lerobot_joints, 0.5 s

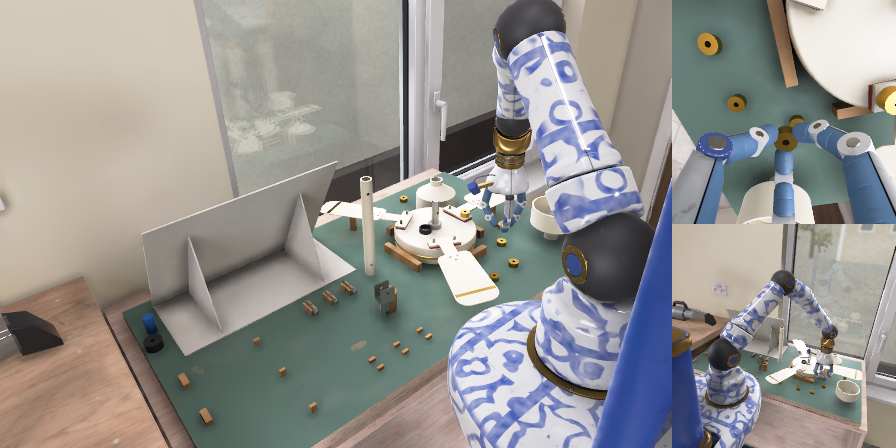R joints 22 43 -22 99 22 42 -13, 435 -301 101, -1 0 -100, 73 -68 -1, 16, tips 0 -14 146, 15 9 146, -14 8 146. Torso joints 568. Base. Camera -174 554 733, 72 -47 -52, -58 -81 -8
{"j1.pos": 22.0, "j2.pos": 43.3, "j3.pos": -22.4, "j4.pos": 99.2, "j5.pos": 22.2, "j6.pos": 42.4, "j7.pos": -12.8, "grip.pos": 11, "thumb_x.pos": 0.0, "thumb_y.pos": -14.4, "thumb_z.pos": 146.3, "index_x.pos": 15.2, "index_y.pos": 8.6, "index_z.pos": 145.9, "middle_x.pos": -13.6, "middle_y.pos": 7.7, "middle_z.pos": 146.0, "t1.pos": 567.9, "forward.pos": 0.0, "left.pos": 0.0, "turn_left.pos": 0.0}

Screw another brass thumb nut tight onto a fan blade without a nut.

{"j1.pos": 17.2, "j2.pos": 48.9, "j3.pos": -17.9, "j4.pos": 79.0, "j5.pos": 16.3, "j6.pos": 54.9, "j7.pos": -16.2, "grip.pos": 1, "thumb_x.pos": 0.0, "thumb_y.pos": -4.9, "thumb_z.pos": 141.7, "index_x.pos": 2.7, "index_y.pos": 1.7, "index_z.pos": 139.4, "middle_x.pos": -1.6, "middle_y.pos": 0.7, "middle_z.pos": 139.0, "t1.pos": 567.9, "forward.pos": -0.1, "left.pos": -0.1, "turn_left.pos": 0.0}
